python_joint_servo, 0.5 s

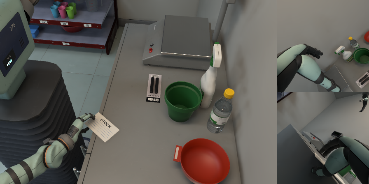R joints 10 54 -54 115 7 15 18, 322 -75 5, 35 66 -67, 31 59 74, 40, tips 12 13 104, 18 66 105, 4 66 105. L joints 131 57 -77 68 135 -116 80, 518 162 566, 0 0 -100, -100 0 0, 81, tips 13 10 103, 18 -89 104, 3 -90 105. Torso joints 297. Camera 594 -580 820, -9 65 -76, 99 14 0
right.servo_j([0.170, 0.936, -0.945, 2.001, 0.130, 0.268, 0.322])
right.gripper.move(0.040)
right.move_thumb(0.012, 0.013, 0.104)
right.move_index(0.018, 0.066, 0.105)
right.move_middle(0.004, 0.066, 0.105)
left.servo_j([2.288, 0.987, -1.345, 1.193, 2.348, -2.027, 1.399])
left.gripper.move(0.081)
left.move_thumb(0.013, 0.010, 0.103)
left.move_index(0.018, -0.089, 0.104)
left.move_middle(0.003, -0.090, 0.105)
torso.move(0.297)

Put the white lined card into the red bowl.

right.servo_j([0.174, 0.931, -0.946, 1.999, 0.132, 0.262, 0.323])
right.gripper.move(0.032)
right.move_thumb(0.012, 0.018, 0.104)
right.move_index(0.018, 0.061, 0.105)
right.move_middle(0.004, 0.062, 0.105)
